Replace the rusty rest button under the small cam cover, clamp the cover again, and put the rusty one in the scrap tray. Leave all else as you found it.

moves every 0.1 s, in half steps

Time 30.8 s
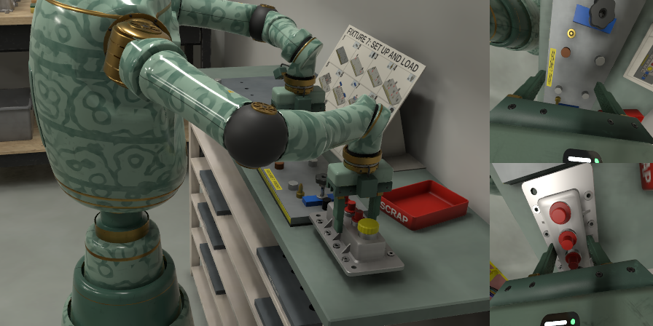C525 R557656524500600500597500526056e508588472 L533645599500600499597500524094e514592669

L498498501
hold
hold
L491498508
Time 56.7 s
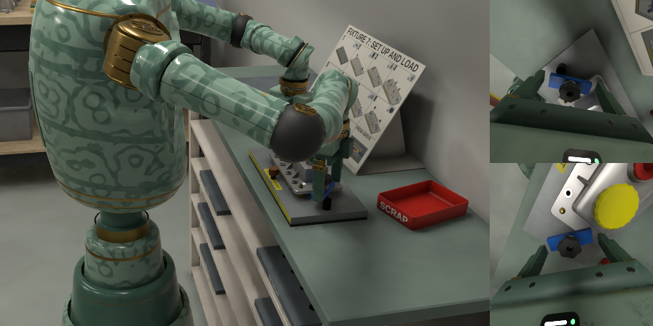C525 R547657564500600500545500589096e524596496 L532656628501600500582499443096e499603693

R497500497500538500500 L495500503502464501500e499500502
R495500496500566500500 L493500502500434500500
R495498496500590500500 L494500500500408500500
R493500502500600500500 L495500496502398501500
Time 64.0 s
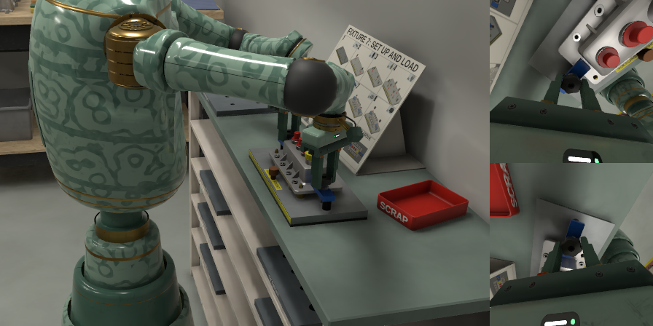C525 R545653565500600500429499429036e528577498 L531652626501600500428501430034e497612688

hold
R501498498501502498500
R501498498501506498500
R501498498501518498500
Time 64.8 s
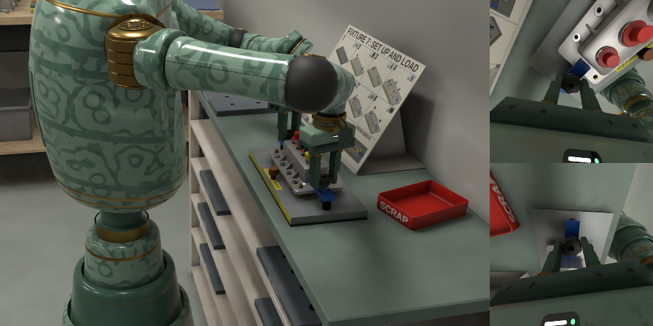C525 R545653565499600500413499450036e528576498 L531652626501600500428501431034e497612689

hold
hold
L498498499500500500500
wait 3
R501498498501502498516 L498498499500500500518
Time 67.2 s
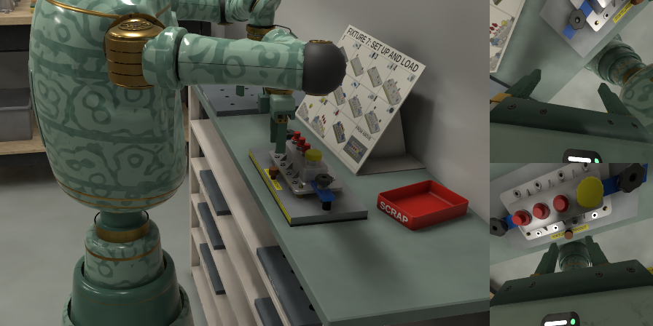C525 R521643590501600499518499402052e534576520 L512628644501600499427500432110e487591710

R494500505502492501500
hold
hold
hold
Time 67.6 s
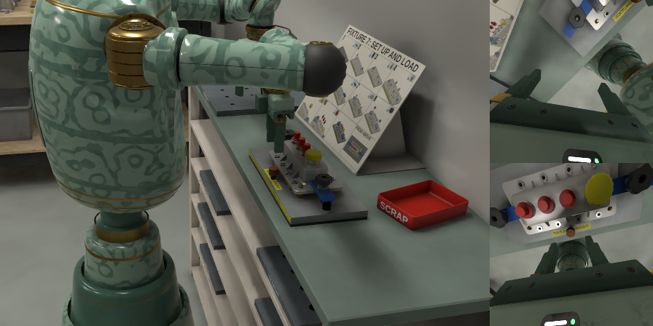C525 R520644591500600500526500403052e534577521 L511628644500600500427500432110e487591710

R498500499
hold
hold
R499510502
R499526502500500500488
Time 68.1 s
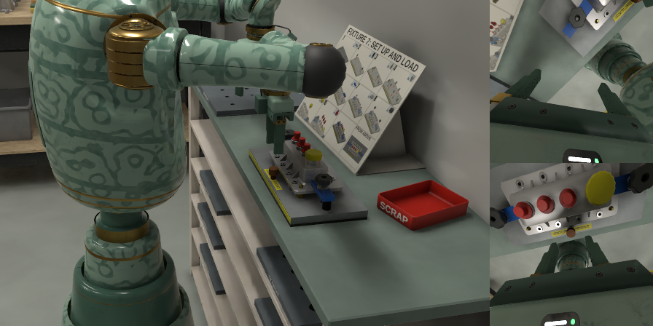C525 R520645591500600500525500403052e534578521 L511628644500600500427500432110e487591710

R500546500
R500560500
R500558500
R500546500
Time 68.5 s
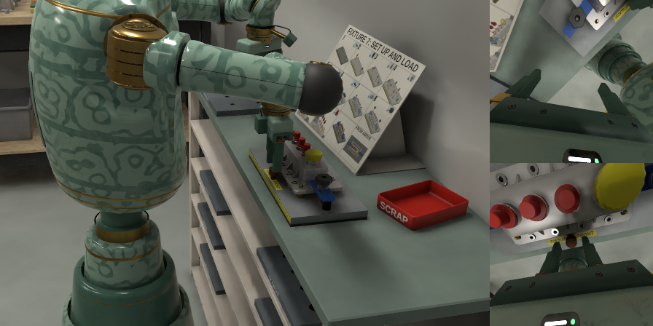C525 R520658592500600500525500403040e534586522 L511628644500600500427500432110e487591710

R498526499
hold
R500500500
R500500500500500500460
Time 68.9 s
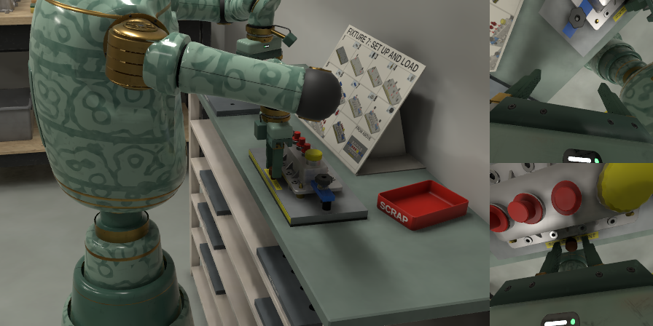C525 R520660592500600500525500403039e533588522 L511628644500600500427500432110e487591710

hold
hold
hold
R500494500
R500478500
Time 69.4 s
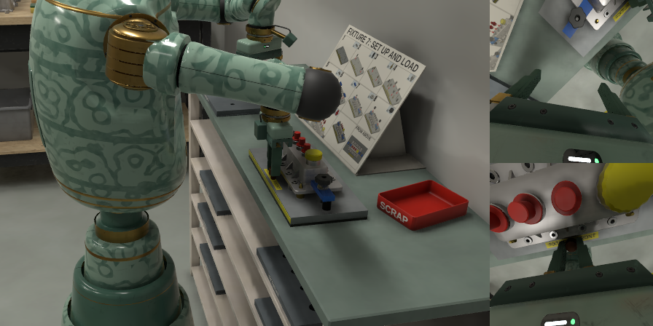C525 R520659592500600500525500403021e533588522 L511628644500600500427500432110e487591710

R498454499
R498416499e505442497
R503390497e502424492
R529406488e498436480
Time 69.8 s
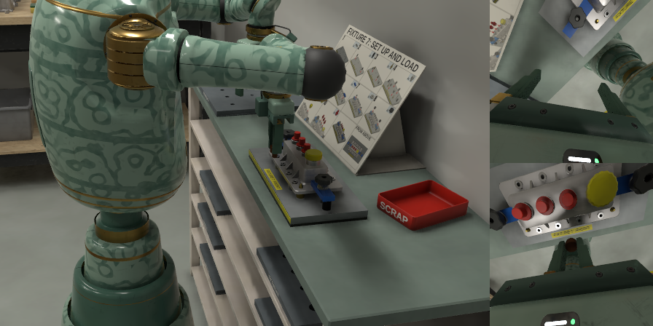C525 R520643591500600500525500403021e534576521 L511628644500600500427500432110e487591710

R563436477e494462471
R603468464e492492456
R627490453e492512458
R639496448
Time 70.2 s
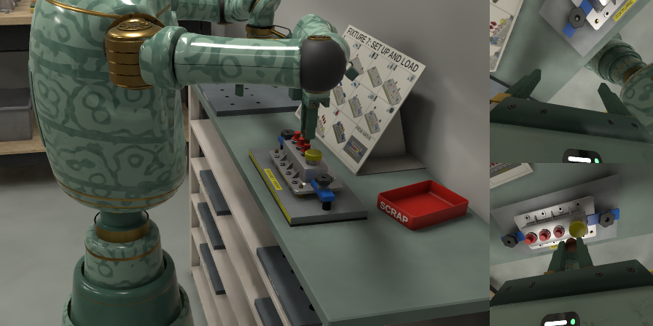C525 R541634584499600500526500403021e533573512 L511628644500600500427500432110e487591710

R640498446
R639498448
R642500447
R639498448
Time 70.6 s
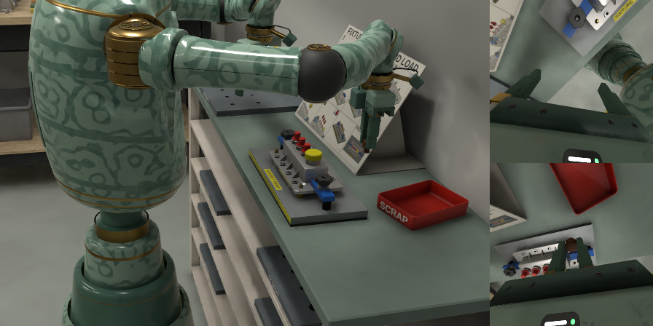C525 R572634573498600500526501403021e533576513 L511628644500600500427500432110e487591710

R632498450
R599498463
R561498479
R528498490
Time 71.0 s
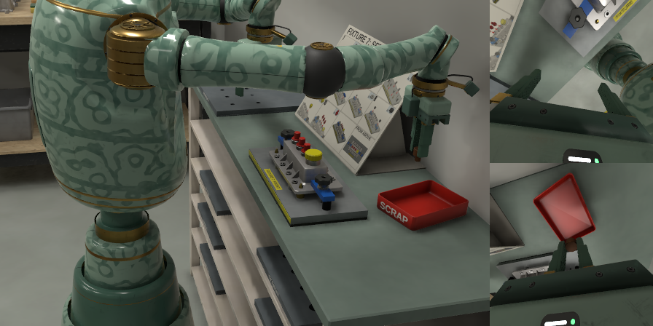C525 R593634565498600500525501403021e535578524 L511628644500600500427500432110e487591710

hold
R500500500
hold
hold
hold
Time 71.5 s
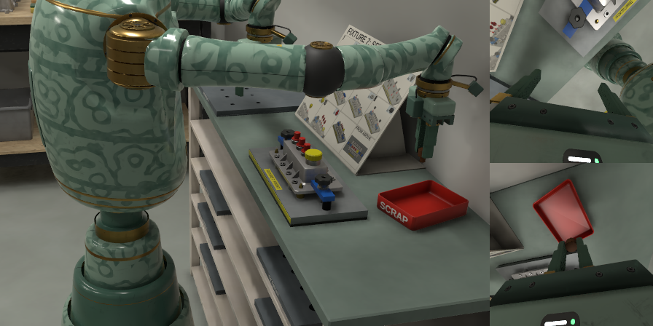C525 R595635564500600500525500403021e535578525 L511628644500600500427500432110e487591710

R500514500
R500532500
R500560500
R500580500
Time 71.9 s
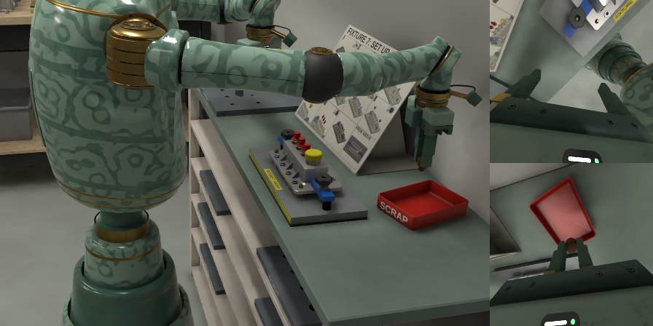C525 R596642564499600500526500403021e534582526 L511628644500600500427500432110e487591710

R500590500
R500586500
R500568500
R500546500
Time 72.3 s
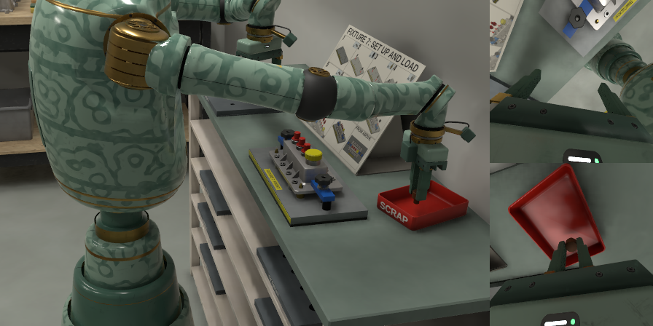C525 R595659564499600500525500403021e533592531 L511628644500600500427500432110e487591710

R500526500
R498514501
hold
R500500500
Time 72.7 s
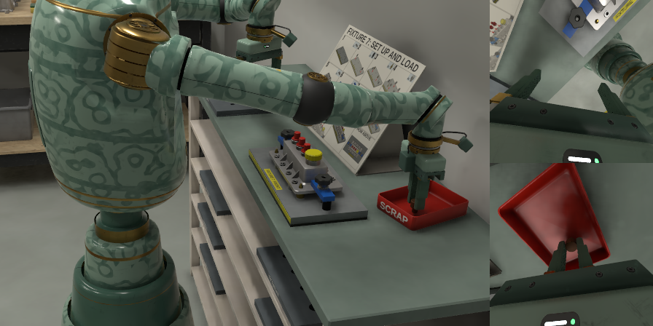C525 R595665565500600500525500403021e533594532 L511628644500600500427500432110e487591710

hold
hold
hold
R499500498
R499502498
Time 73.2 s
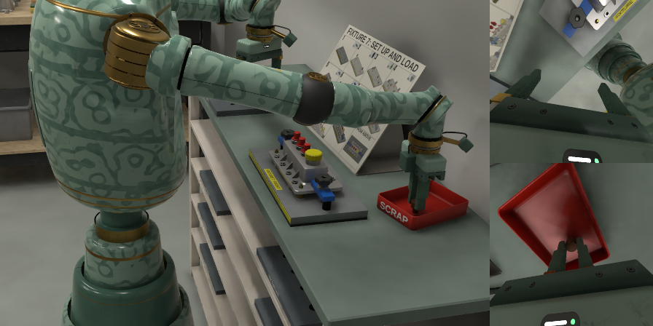C525 R595665564500600500525500403021e533594532 L511628644500600500427500432110e487591710

hold
R499500502500500500523
hold
hold
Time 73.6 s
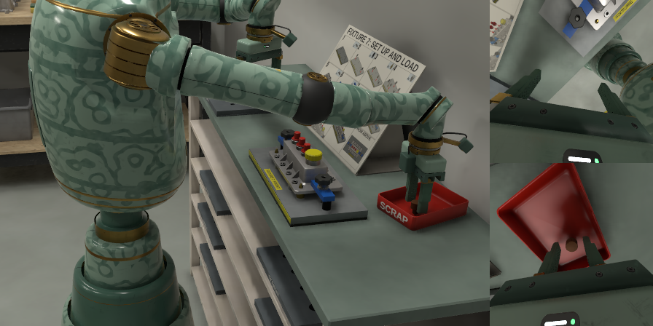C525 R595665565500600500525500403044e532594533 L511628644500600500427500432110e487591710

R498498499
R498494499
R501480498
R500460500
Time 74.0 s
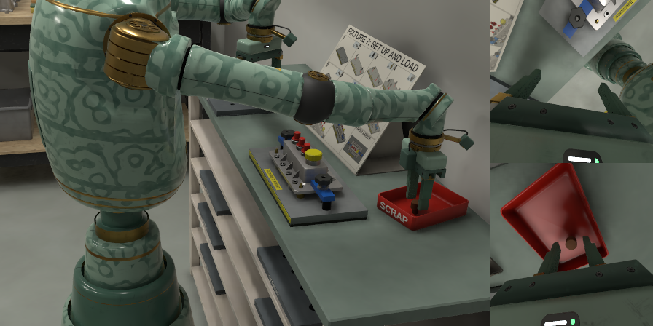C525 R596662564500600500525500403044e533593532 L511628644500600500427500432110e487591710

R498428501
R496400501
R487386496500500500500e506438458
R475390492500500500540
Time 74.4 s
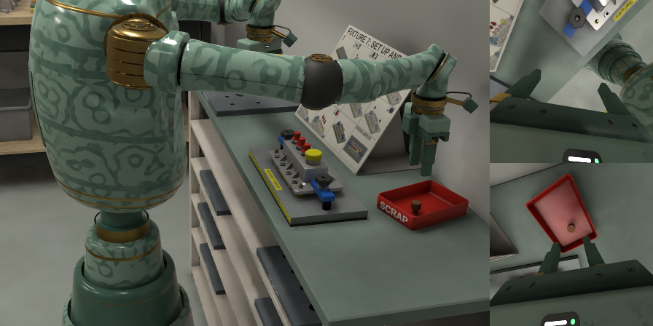C525 R594640564501600500526500403044e534583524 L511628644500600500427500432110e487591710

R457406489499500502540
R446428486499500502540
R453460488499500502528
R469486493
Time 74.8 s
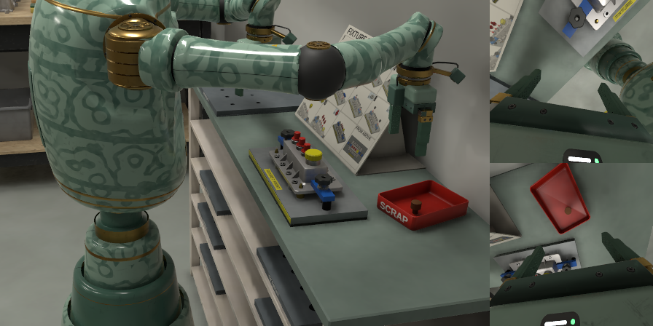C525 R585627561501600499526499403110e533575511 L511628644500600500427500432110e487591710

R484498497
hold
hold
hold
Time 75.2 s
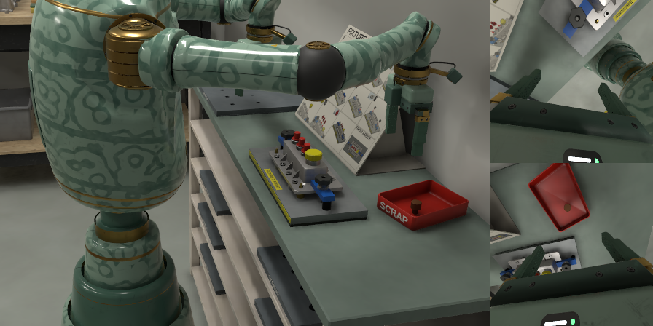C525 R583627561500600499526499403110e532575510 L511628644500600500427500432110e487591710

hold
hold
hold
hold
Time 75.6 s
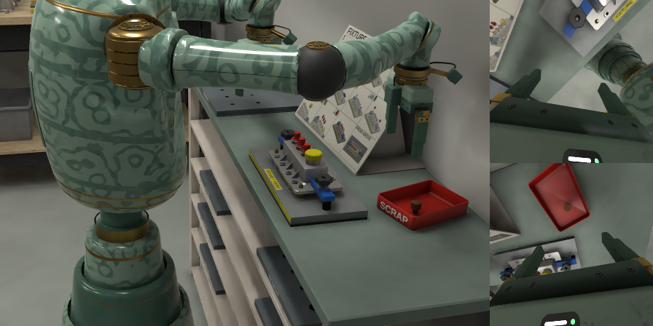C525 R583627561500600499526499403110e532575510 L511628644500600500427500432110e487591710

hold
hold
hold
hold
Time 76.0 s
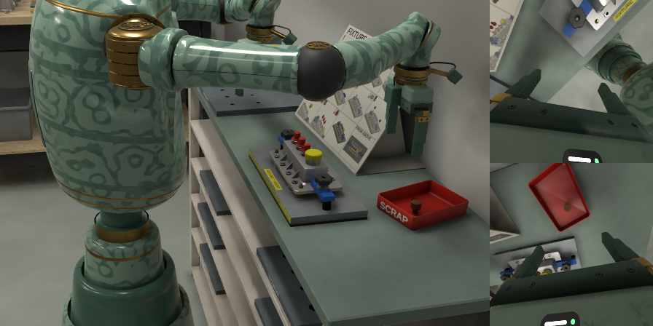C525 R583627561500600499526499403110e532575510 L511628644500600500427500432110e487591710

done
